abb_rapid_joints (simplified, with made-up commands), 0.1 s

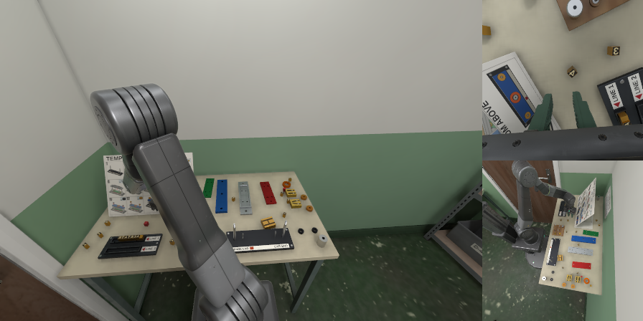R joints -45 36 96 -1 46 -24, 430 270 74, 3 0 -100, -94 35 -3, 28. Torso joints 418. Base. Camera -81 -5 678, 83 -6 -56, -7 -100 0
MoveAbsJ [-44.7,36.0,96.2,-1.4,46.4,-24.1], v10, fine, tool0;
g_MoveTo 28.4;
Set_torso [417.6];
Set_base [0.0,0.0,0.0];

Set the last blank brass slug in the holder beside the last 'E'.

MoveAbsJ [-38.2,34.9,98.3,-2.3,44.9,-24.8], v400, fine, tool0;
Set_base [0.0,0.1,0.0];
